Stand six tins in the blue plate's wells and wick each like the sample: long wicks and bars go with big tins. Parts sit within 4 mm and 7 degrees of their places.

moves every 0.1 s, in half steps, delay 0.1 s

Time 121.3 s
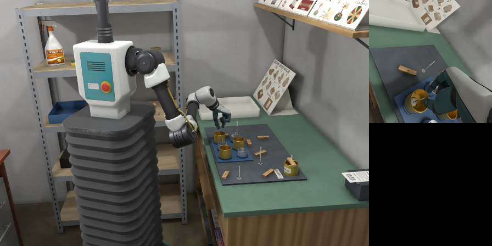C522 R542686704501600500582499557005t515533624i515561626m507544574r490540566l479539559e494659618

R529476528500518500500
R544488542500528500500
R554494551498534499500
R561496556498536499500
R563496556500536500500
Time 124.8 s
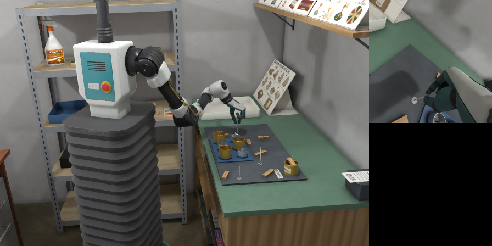C522 R566690726500600500600500508000t515538625i516554626m507544574r490540566l479539559e496654658

R499474498t500501499i500498499
R500454492m500500499r500500499l500500499
R503436482500502500500
R507430462500506500500i500501500
R513434437500510500500
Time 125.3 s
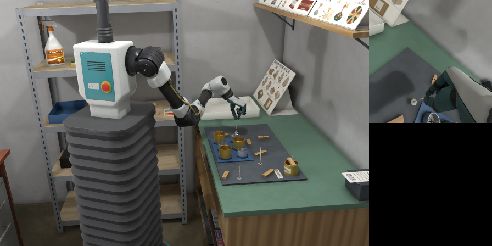C522 R567682725500600500600500508000t515536625i517550625m507544573r490540565l479539559e499653657

R514450417500510500500
R510466403500510500500
R499482398498510501500
R485490395498510501500
R474496405500510500500
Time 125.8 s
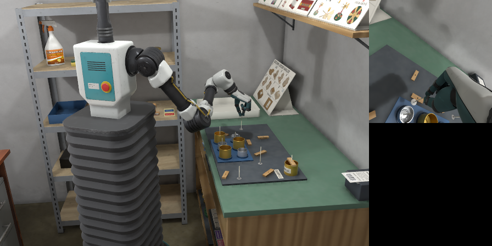C522 R569672701500600500600500498000t515536625i517550625m507544573r490540565l479539558e512650629

R466498417500510500500
R467502436499508502500
R475508457499506502500
R486510477
hold
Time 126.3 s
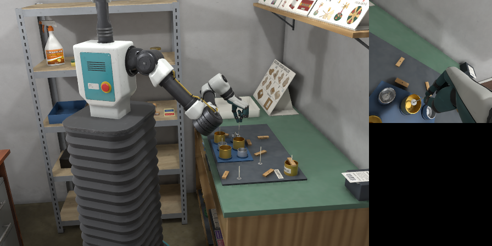C522 R563673683500600500600500491000t515536625i517550625m507544573r490540565l479539558e519640607

R498500501
R498498501
hold
hold
hold
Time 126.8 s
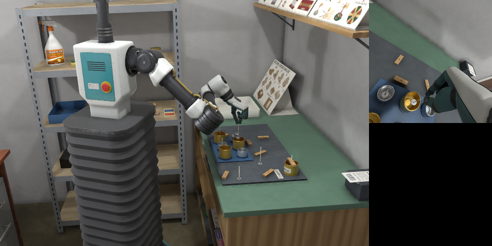C522 R563673683500600500600500491000t515536625i517550625m507544573r490540565l479539558e519639607

hold
R499498504
R498500506
hold
hold
